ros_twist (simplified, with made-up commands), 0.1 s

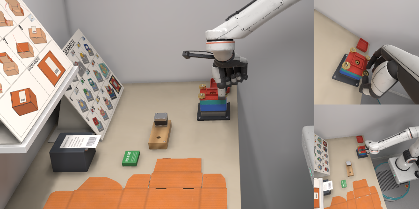R 433 -207 884, -2 -4 -100, -17 -98 4, 13, tips 24 42 154, 25 92 157, 9 62 105, -14 58 93, -30 56 84. Base. Camera 423 1434 1677, 13 -89 -44, -99 -11 -9

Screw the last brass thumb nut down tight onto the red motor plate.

twist: {linear: {x: -0.002, y: 0.002, z: -0.012}, angular: {x: 0.03, y: 0.04, z: 1.76}}
gripper: {position: 0.006}
thumb: {thumb_x: 0.000, thumb_y: 0.000, thumb_z: 0.000}
index: {index_x: 0.000, index_y: 0.000, index_z: 0.000}
middle: {middle_x: 0.000, middle_y: 0.000, middle_z: 0.000}
ring: {ring_x: 0.000, ring_y: 0.000, ring_z: 0.000}
little: {little_x: 0.000, little_y: 0.000, little_z: 0.000}
cmd_vel: {linear: {x: 0.000, y: 0.000}, angular: {z: 0.00}}
